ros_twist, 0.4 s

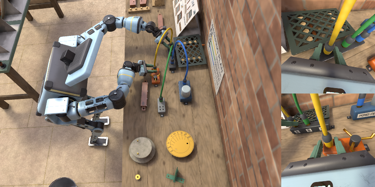R 641 137 51, 90 14 -42, 15 -99 0, 40. L 775 332 64, 68 -43 -60, -53 -85 1, 38. Base. Camera 691 -887 1529, -9 49 -87, 99 -2 -11

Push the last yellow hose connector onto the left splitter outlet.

right_twist: {linear: {x: -0.037, y: -0.007, z: 0.023}, angular: {x: 0.00, y: 0.00, z: 0.00}}
right_gripper: {position: 0.040}
left_twist: {linear: {x: -0.029, y: 0.017, z: 0.028}, angular: {x: 0.00, y: 0.00, z: 0.00}}
left_gripper: {position: 0.040}
cmd_vel: {linear: {x: 0.000, y: 0.000}, angular: {z: 0.000}}
